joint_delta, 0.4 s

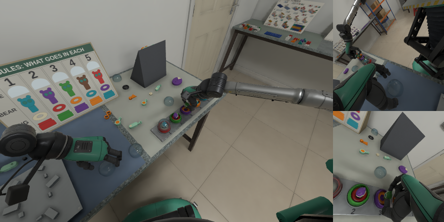R joints 79 68 -90 114 -132 50 -129, 514 -230 43, 0 0 -100, 98 17 0, 10, tips 17 29 106, 18 63 108, 7 44 65, -10 41 58, -21 41 53. L joints 64 75 -78 132 94 -50 -43, 319 134 45, 1 0 -100, 0 100 0, 65, tips 15 -7 124, 24 -87 126, 6 -87 125, -10 -40 66, -22 -39 59. Torso joints 239. Base. Head -14 42. Camera 137 -21 487, 63 -18 -76, -24 -97 3

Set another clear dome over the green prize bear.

R497489471483472475522496t499501499i501496498m500500500r500500501l500500500 L472485482477472528486501t500501500i500500500m500500500r500500499l500500499 B500500500
